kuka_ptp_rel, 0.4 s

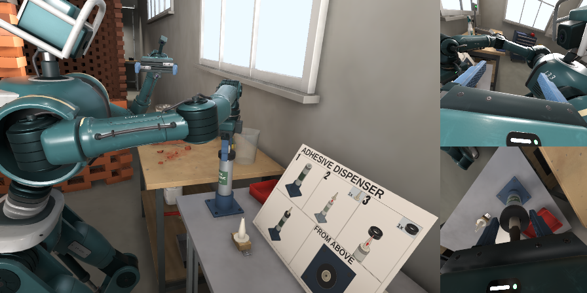R joints 98 6 -89 69 -84 94 90, 510 16 207, 0 0 -100, 44 90 0, 65. L joints 45 48 5 121 -41 79 -20, 298 170 455, -11 -99 -11, -99 11 2, 110. Torso joints 331. Base. Camera 235 -826 543, 27 90 -33, 96 -27 5

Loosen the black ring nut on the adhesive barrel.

R: PTP_REL {A1 -0.74, A2 -0.02, A3 1.22, A4 0.08, A5 -1.25, A6 0.83, A7 -47.54}
R: GRIP(45.3)
